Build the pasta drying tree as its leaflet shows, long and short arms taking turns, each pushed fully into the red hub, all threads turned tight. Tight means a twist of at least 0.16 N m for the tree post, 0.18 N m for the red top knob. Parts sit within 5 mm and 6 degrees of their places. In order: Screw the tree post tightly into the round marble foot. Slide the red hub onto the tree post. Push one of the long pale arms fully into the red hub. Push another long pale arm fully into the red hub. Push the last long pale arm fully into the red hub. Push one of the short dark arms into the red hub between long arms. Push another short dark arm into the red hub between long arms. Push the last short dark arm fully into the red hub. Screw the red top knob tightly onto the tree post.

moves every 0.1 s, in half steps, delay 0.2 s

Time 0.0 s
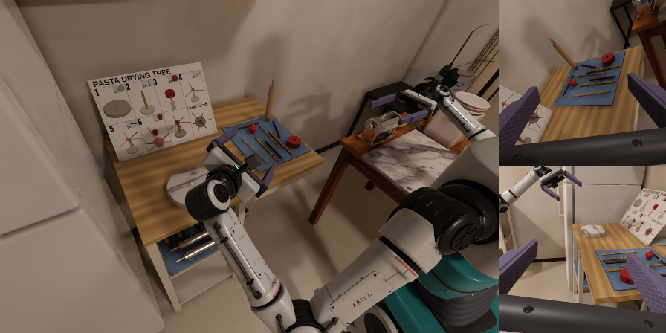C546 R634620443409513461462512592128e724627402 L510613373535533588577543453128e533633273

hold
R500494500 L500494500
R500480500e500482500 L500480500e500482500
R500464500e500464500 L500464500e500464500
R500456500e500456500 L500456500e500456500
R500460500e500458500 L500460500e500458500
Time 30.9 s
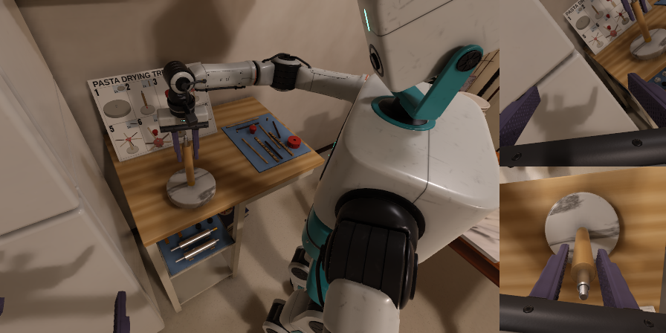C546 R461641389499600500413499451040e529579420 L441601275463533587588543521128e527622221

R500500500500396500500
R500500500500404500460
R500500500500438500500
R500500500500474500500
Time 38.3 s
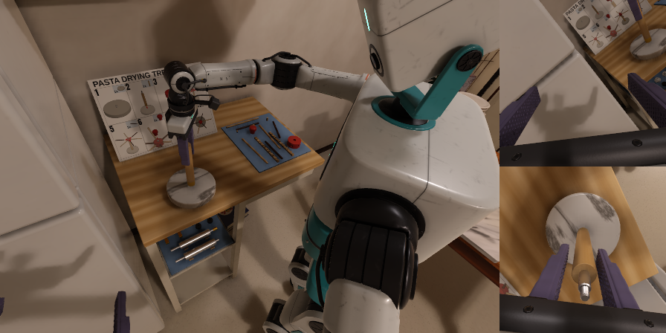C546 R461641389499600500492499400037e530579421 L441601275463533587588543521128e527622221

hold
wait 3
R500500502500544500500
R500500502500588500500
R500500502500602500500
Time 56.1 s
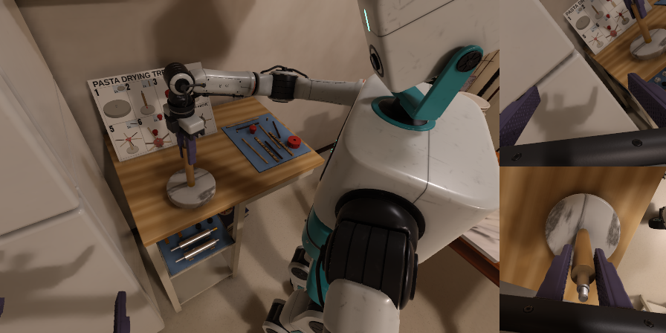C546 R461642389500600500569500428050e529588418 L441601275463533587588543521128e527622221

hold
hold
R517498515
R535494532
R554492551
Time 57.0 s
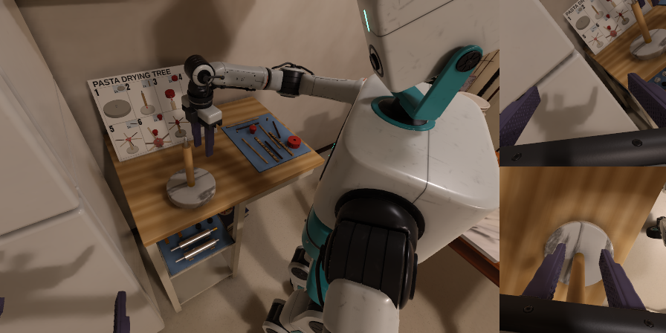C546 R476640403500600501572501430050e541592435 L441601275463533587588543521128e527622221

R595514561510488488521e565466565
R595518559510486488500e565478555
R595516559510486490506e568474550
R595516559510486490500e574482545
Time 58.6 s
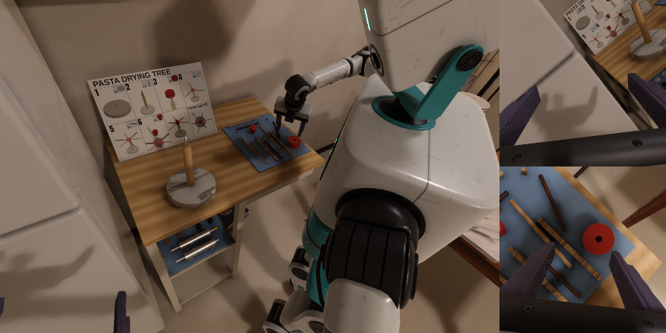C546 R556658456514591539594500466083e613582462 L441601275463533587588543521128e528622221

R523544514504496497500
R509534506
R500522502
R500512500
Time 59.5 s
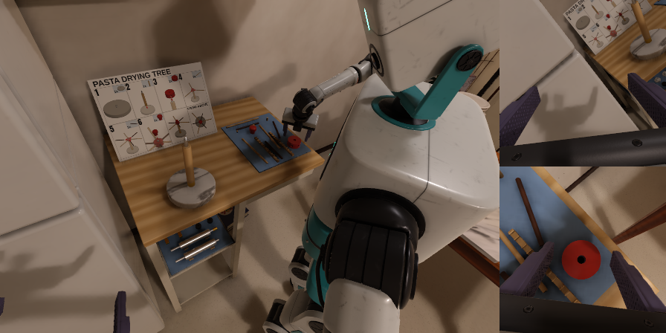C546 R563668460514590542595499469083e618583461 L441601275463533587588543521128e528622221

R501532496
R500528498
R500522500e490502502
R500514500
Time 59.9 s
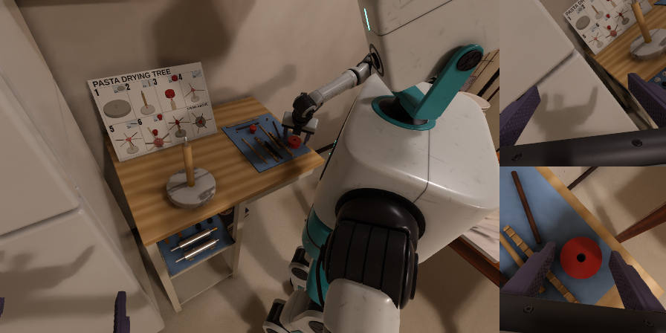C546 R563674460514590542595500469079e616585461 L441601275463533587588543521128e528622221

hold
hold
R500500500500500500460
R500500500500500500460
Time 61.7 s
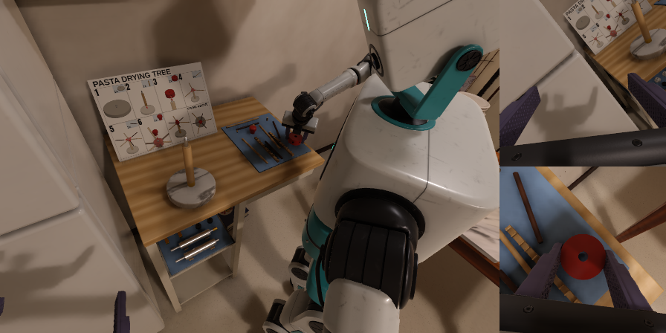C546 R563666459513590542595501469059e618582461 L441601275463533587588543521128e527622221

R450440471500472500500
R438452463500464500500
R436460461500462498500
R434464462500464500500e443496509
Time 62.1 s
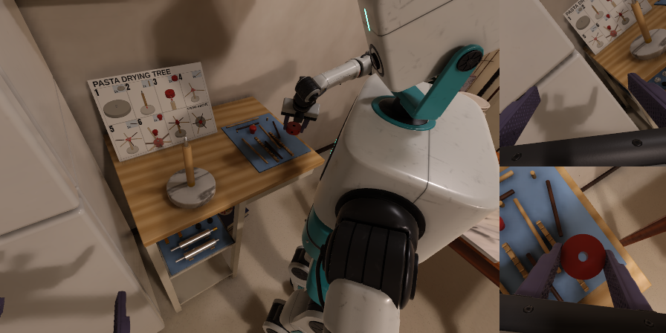C546 R553652454505590544599500488059e614581462 L441601275463533587588543521128e528622221

R433466460500464500500e440490507
R435466459500462500500
R435464457500462500500
R435464457500462502500
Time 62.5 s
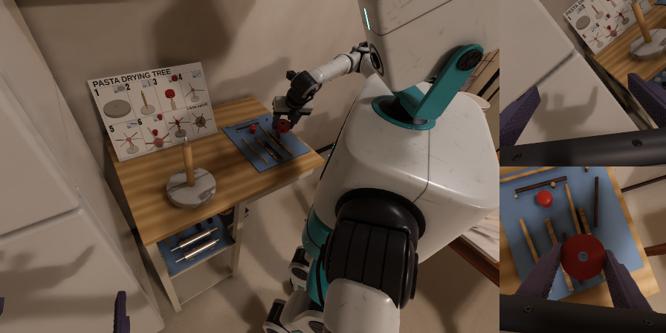C546 R539644445493590544599499517059e600580464 L441601275463533587588543521128e528622221

R435466459500464502500
R435466459498464500500
R433466458498462500500
R433466456500462502500e449480491
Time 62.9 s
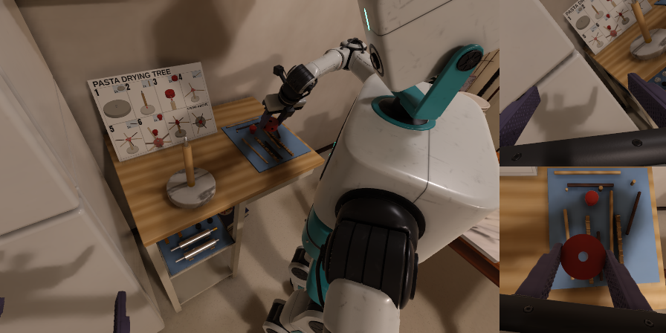C546 R525636435481590540590499544059e588578463 L441601275463533587588543521128e528622221

R435468455500462502500e451480491
R435468455500462500500e455482488
R435468455498464500500
R435470455498464500500
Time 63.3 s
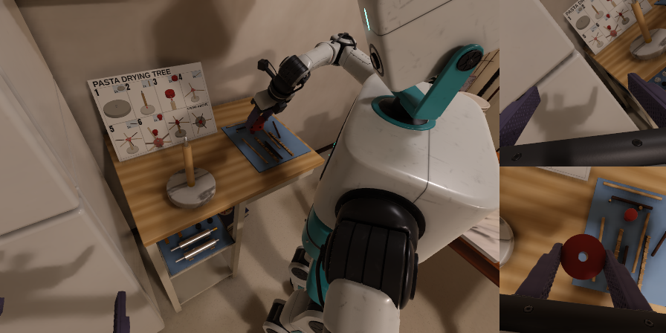C546 R510629425470590533573499568059e577574461 L441601275463533587588543521128e528622221

R434472453500462502500
R434472453500462502500
R434472453500462502500
R434472453498462502500
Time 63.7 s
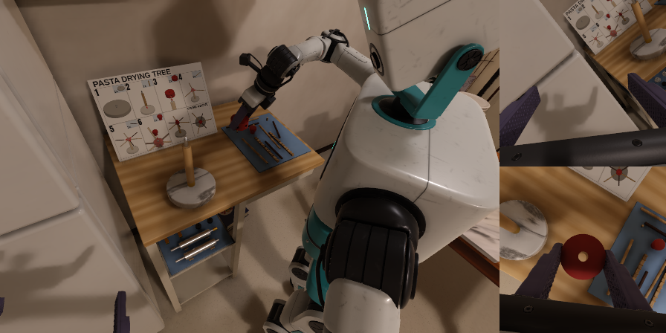C546 R495622415463590523551499586059e568571457 L441601275463533587588543521128e528622221

R434472453498462502500
R436474453500464500500
R436474453500464500500
R436474451500462502500e465486476
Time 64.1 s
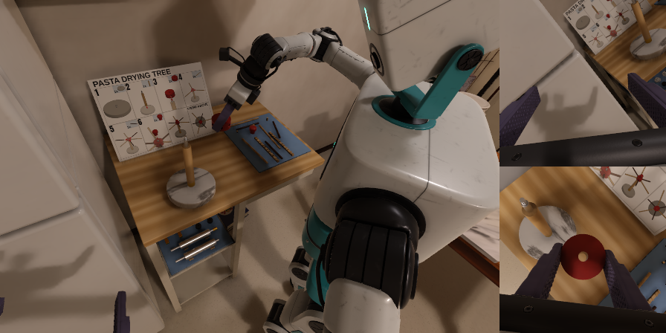C546 R481616404458590511525499597059e558569452 L441601275463533587588543521128e528622221

R436474453500462502500
R441476458500466502500
R448482461498470502500
R460496469498476502500
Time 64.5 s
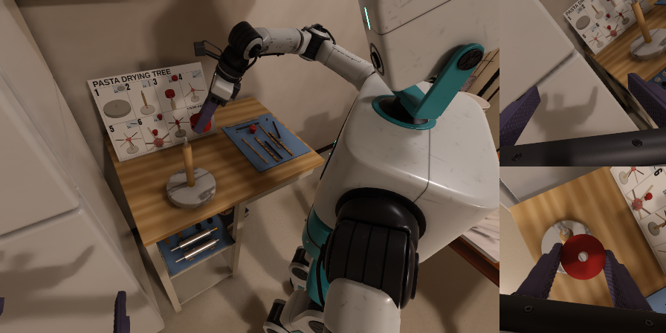C546 R467611394456590499497499600059e549566446 L441601275463533587588543521128e528622221

R471512477500482500500
R484518489
R493518497500498502500
hold
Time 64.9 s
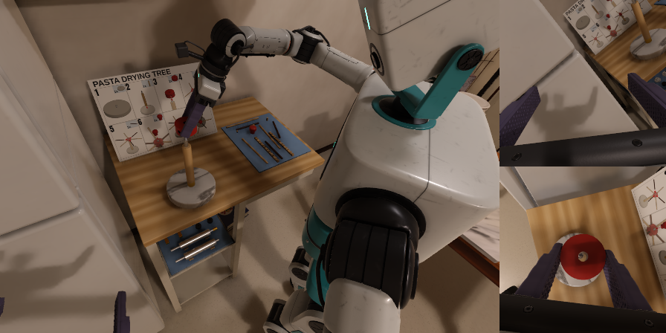C546 R460612389457590493483500599059e545568442 L441601275463533587588543521128e528622221

hold
hold
hold
R500502500
R500506498
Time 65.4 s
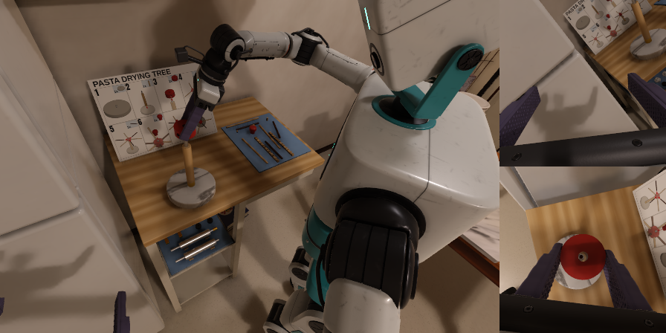C546 R460614389456590493483499599059e545569442 L441601275463533587588543521128e528622221

R500508498498498500500
R500508498
R500508500
R500510500
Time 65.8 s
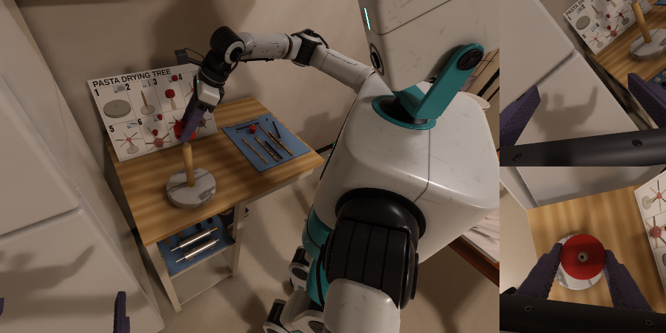C546 R460615388456589492482500598059e545570442 L441601275463533587588543521128e528622221

R500512500
R500512500
R500510500
R500510500
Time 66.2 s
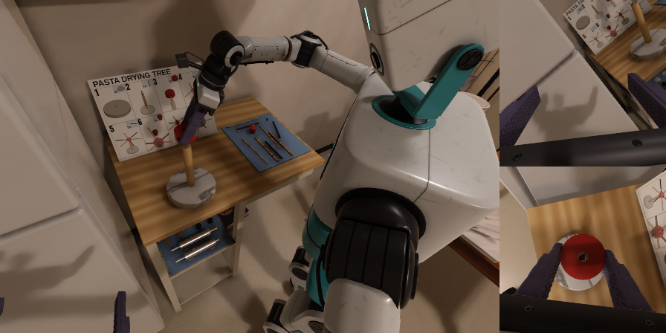C546 R460618388456589492482500598059e546571442 L441601275463533587588543521128e528622221

R500510500
R500510500
R500510500
R500512500500500498500
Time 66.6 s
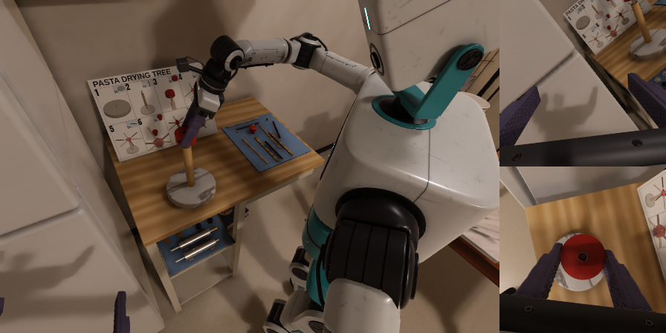C546 R460620388456589492482500598059e546572443 L441601275463533587588543521128e528622221

R500512500
R500510500
R500510500
R500512500
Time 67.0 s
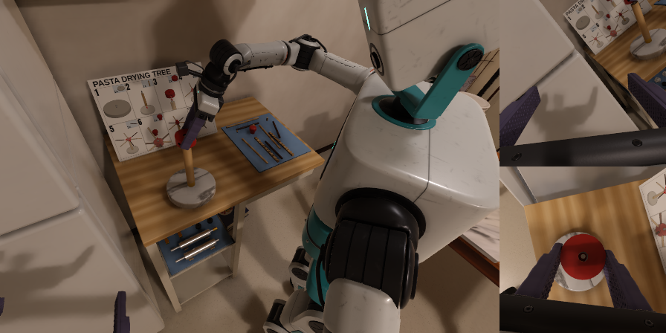C546 R460622388457590492482501598059e545573442 L441601275463533587588543521128e528622221

R500512500
R500510500
R500510500
R500510500
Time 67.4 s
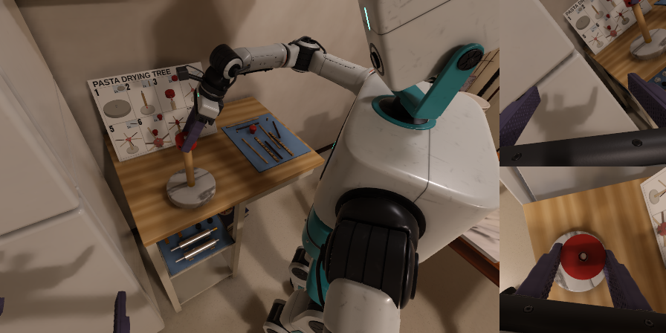C546 R460625388457590492482500598059e546575443 L441601275463533587588543521128e528622221

R500508500
hold
hold
R500500500500500500500
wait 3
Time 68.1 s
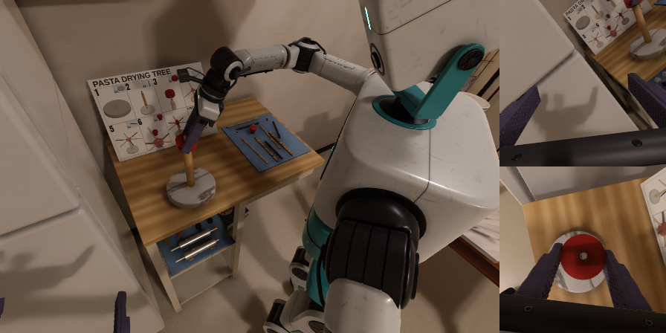C546 R460626388456589492482500598059e546575443 L441601275463533587588543521128e528622221

R498500500500500500521
hold
hold
hold
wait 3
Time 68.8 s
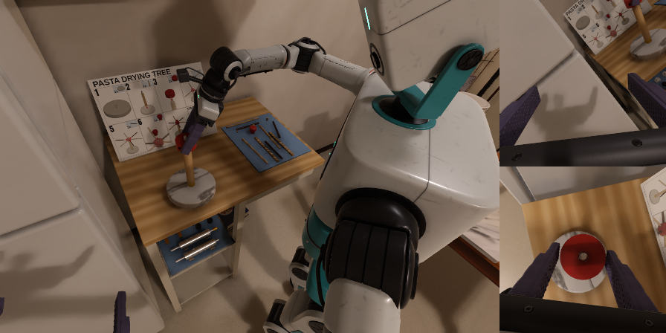C546 R460626389456590492482500598080e546575443 L441601275463533587588543521128e528622221

hold
R502482500
R504462501500502500496
R513442514500506500500
R524438532500512500486
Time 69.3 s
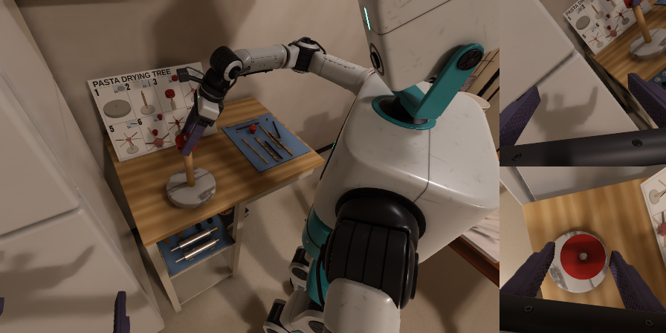C546 R460623389456589492482500598080e546573443 L441601275463533587588543521128e528622221

R541468555500520500500
R555508575500528500491
R561528584500532500500
R563534584500532500491
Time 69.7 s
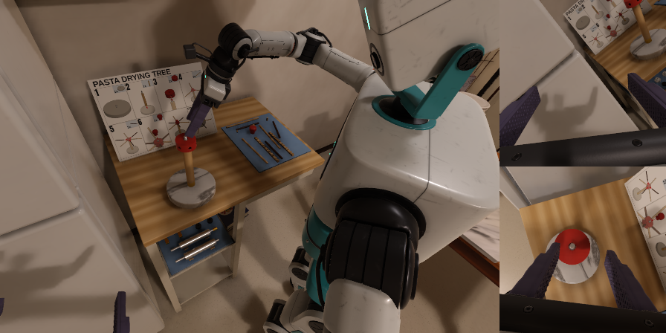C546 R467614398455589497494500600057e554570450 L441601275463533587588543521128e528622221

R562536582500532500500
R562536582500532500493
R562538582502532498500
R562540582502532498495e574508525
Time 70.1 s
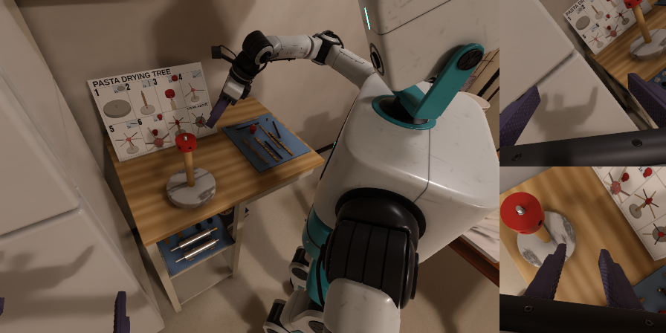C546 R480621416455589508519501598041e571574459 L441601275463533587588543521128e528622221

R562540582500532500500
R562540580500532500500
R562542580502530500500
R560544580502530500496
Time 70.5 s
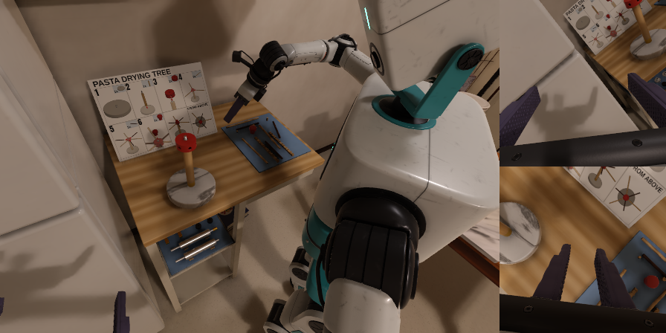C546 R494630435458589519543501590036e587577463 L441601275463533587588543521128e528622221

R562546578502532500500
R562546578502532500500
R562546578500532500500
R562548578500532500500
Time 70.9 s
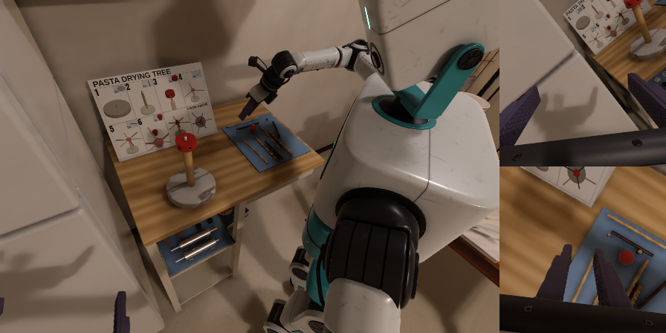C546 R508640452464588530563500578032e602580464 L441601275463533587588543521128e528622221

R561548576502532500500
R559548574502530500500
R553550565502526500500
R542554551502522500500
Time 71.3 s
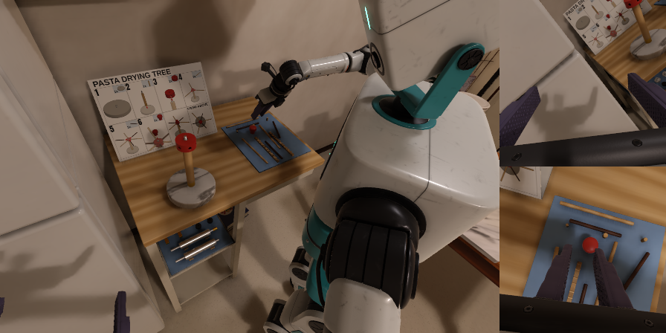C546 R521651470472588538580500560032e614581462 L441601275463533587588543521128e528622221

R526552532500514502500
R514548518500508500500e496504501
R505536507
R500520500
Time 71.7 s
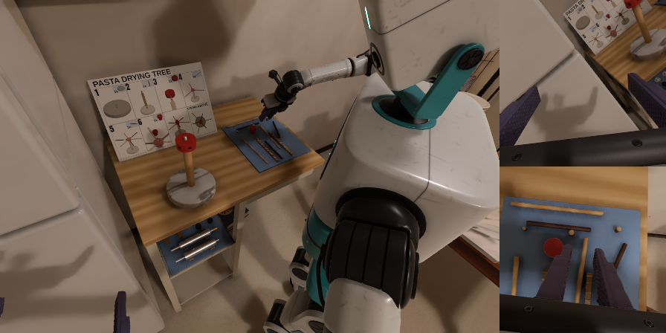C546 R529662480477588541588500548032e616582462 L441601275463533587588543521128e528622221

R502510498
hold
R498500500
hold
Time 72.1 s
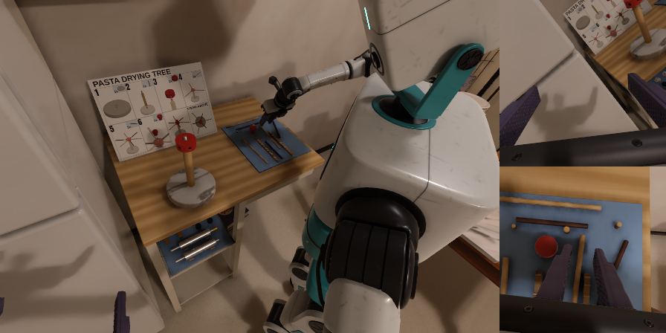C546 R530666480478588542588500548032e615583462 L441601275463533587588543521128e528622221

R500502500
R500516500
R500534500
R500538500
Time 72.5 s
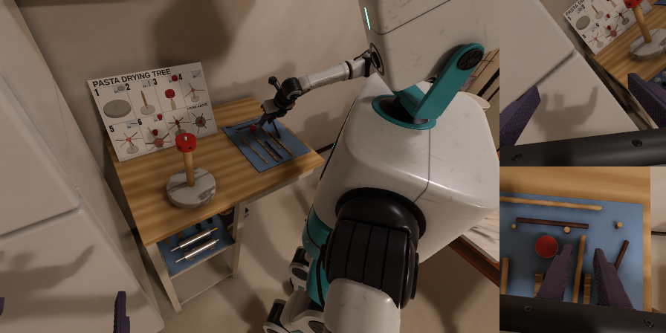C546 R529668480478588542588500548032e615584462 L441601275463533587588543521128e528622221

R500534500
R502526498
R500516498
R500508500
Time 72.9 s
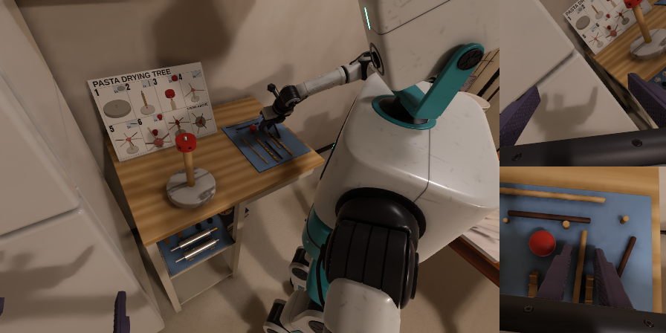C546 R530675480478588542588500548032e613586462 L441601275463533587588543521128e528622221

hold
hold
R500502502500500500468
hold
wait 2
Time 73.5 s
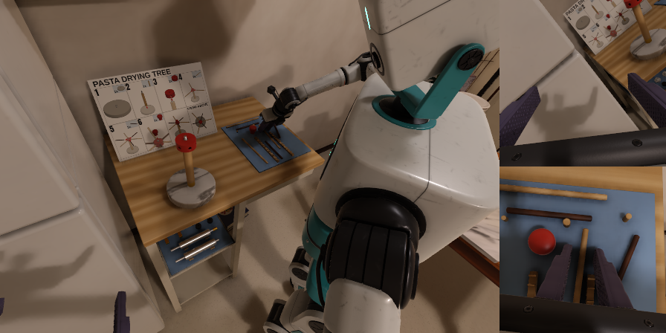C546 R529676480477588542588500548032e613586462 L441601275463533587588543521128e528622221

hold
R502502500
hold
hold
R502482500
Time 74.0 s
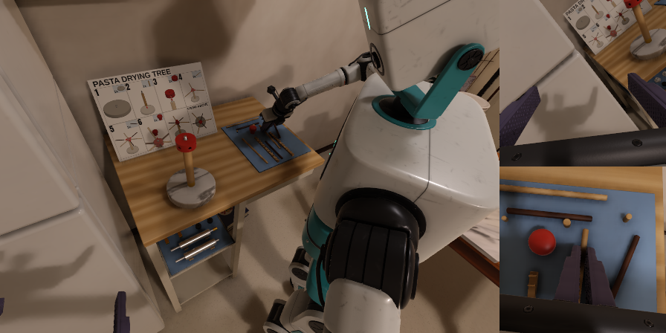C546 R529676480477588542588500548008e613586462 L441601275463533587588543521128e528622221

R500458498
R492438487500494502500
R484430470500488500500
R474436446500482500500
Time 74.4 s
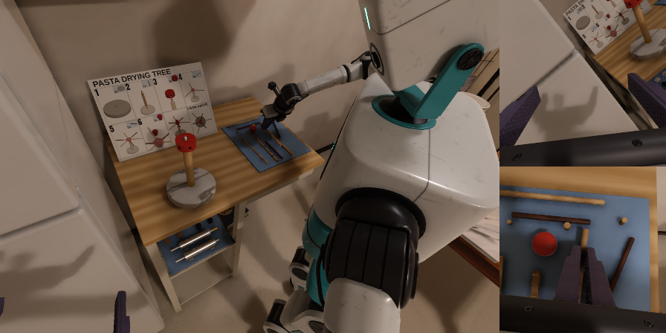C546 R529668479476588542587500549008e615584462 L441601275463533587588543521128e528622221

R464448425500474500500
R458454416500470500500e477492506
R457454414500470500500e465490507
R459454414500470498500
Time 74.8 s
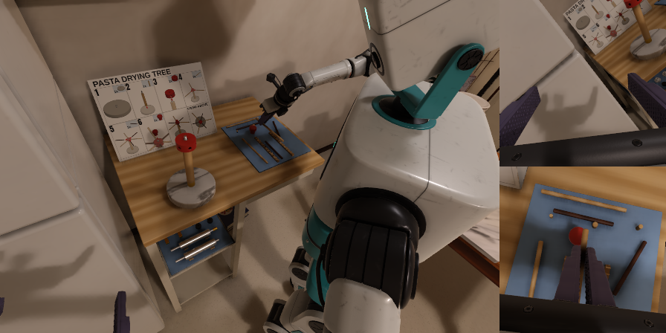C546 R522655464469588537577500564008e613582463 L441601275463533587588543521128e528622221

R459456414498470498500
R459458414498470500500
R459458412500468500500
R459458412500468500500
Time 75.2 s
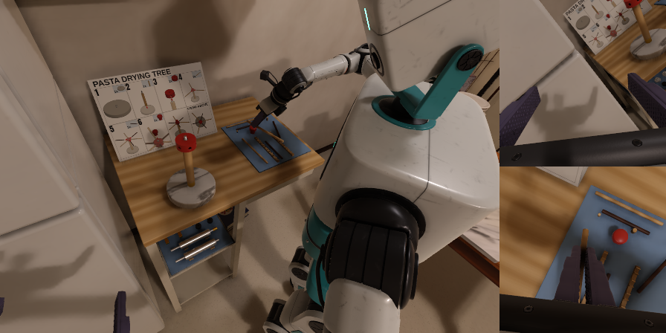C546 R513646444462588529560500580008e603581464 L441601275463533587588543521128e528622221

R459462412500470500500
R459464410498470500500e429490493
R459464410498470500500e427484489
R459464410500470500500e424486486
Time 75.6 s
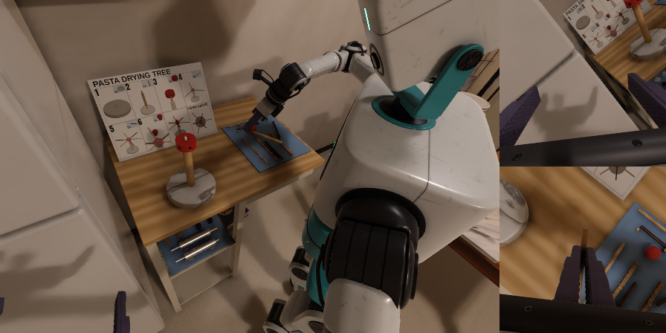C546 R504637424456588519539500592008e588580463 L441601275463533587588543521128e528622221

R458466408500470500500e423488482
R458468408498470500500e424484476
R459470412498470500500e430484473
R459472422498474500500
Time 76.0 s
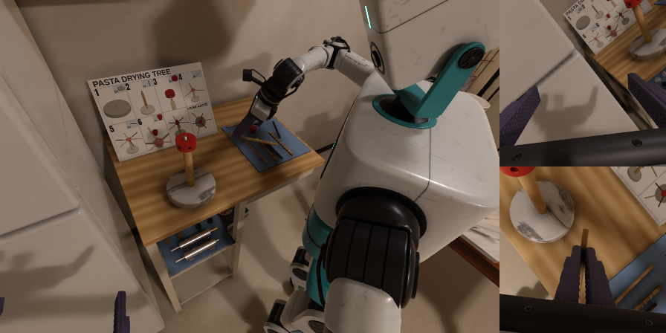C546 R495629404454588508517499599008e571577459 L441601275463533587588543521128e528622221

R458476437500478502500
R456484460500486502500
R457492480498492500500
R468498492
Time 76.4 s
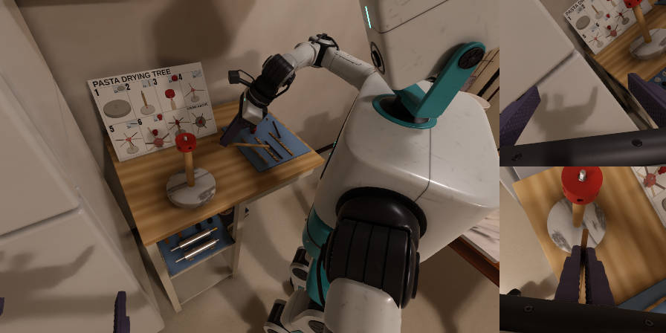C546 R486624390453588501501499600008e558574452 L441601275463533587588543521128e528622221

R479500498
R490500500
hold
hold
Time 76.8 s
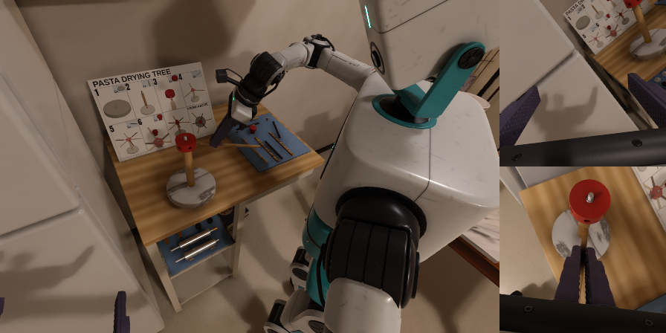C546 R480624389453588499499500600008e555574450 L441601275463533587588543521128e528622221

hold
R498500500
R494500499
R490500500
R490500500
R492500500
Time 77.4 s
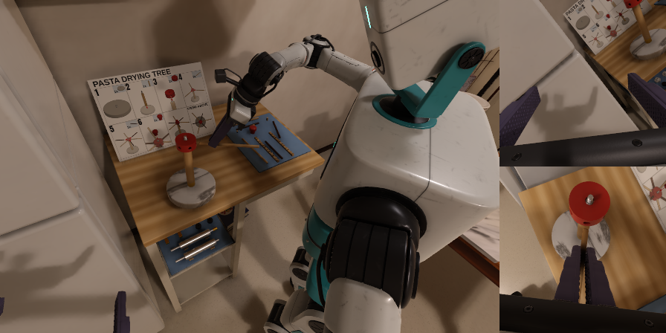C546 R479624389453588499499500600008e554574450 L441601275463533587588543521128e528622221

R494500501502500502500
R494500501
R496498499500500500500
R496498499
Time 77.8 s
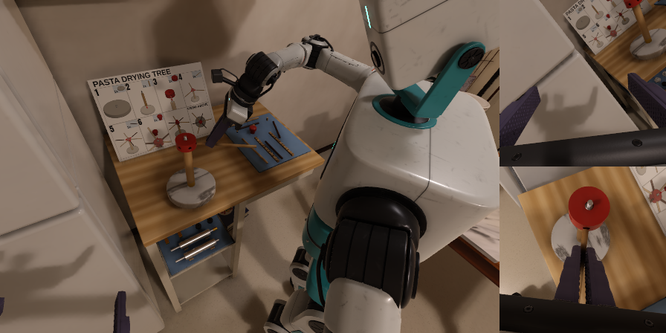C546 R478624389452588500499499600008e554574449 L441601275463533587588543521128e528622221

R496500499
R494500499
R492500500
R490500500
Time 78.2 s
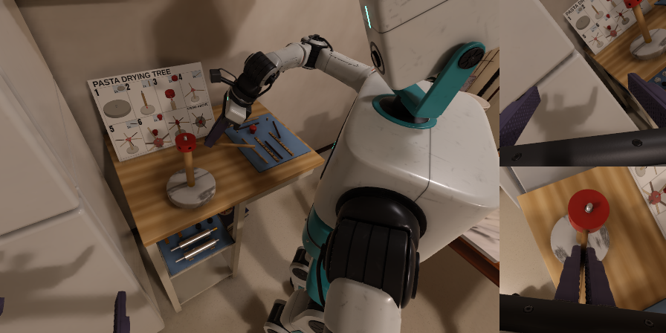C546 R477624389452588500499500600008e553574449 L441601275463533587588543521128e528622221

R490500500
R490500502
R490500502
R492500500
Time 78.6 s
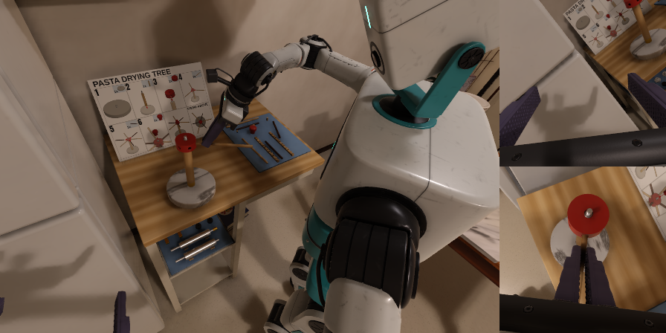C546 R475624389452588500499500600008e552574448 L441601275463533587588543521128e528622221

R492500500
R494500499
R496500499
hold
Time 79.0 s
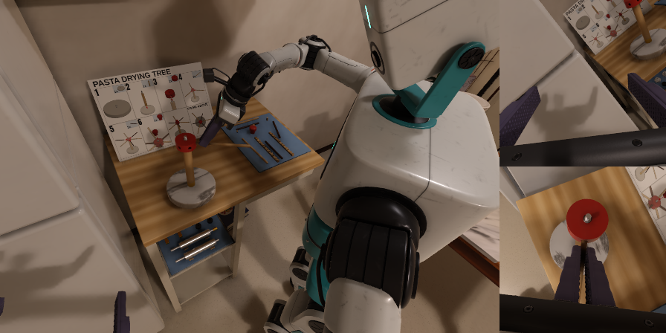C546 R473624389453588500499500600008e551574447 L441601275463533587588543521128e528622221

R500500500
hold
hold
hold
